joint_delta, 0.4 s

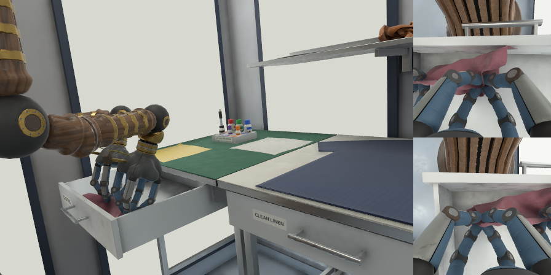R joints -49 -10 23 99 22 -105 -16, 333 -58 744, -37 15 -92, 68 72 -15, 7, tips 0 -14 175, 12 -1 174, -2 13 174, -11 2 174. L joints -19 -11 2 100 16 -107 -25, 333 90 745, -37 -15 -92, -68 72 15, 7, tips 0 14 174, 12 1 174, -1 -12 173, -12 1 173. Torso joints 520. Base. Camera 1 -883 1083, 61 77 -17, 77 -63 -11

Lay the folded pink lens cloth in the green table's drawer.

R509535518455488488473493t500515491i477501484m502478485r522498485 L504533508454500493484493t500487492i478499486m500521486r520499486 B500500500
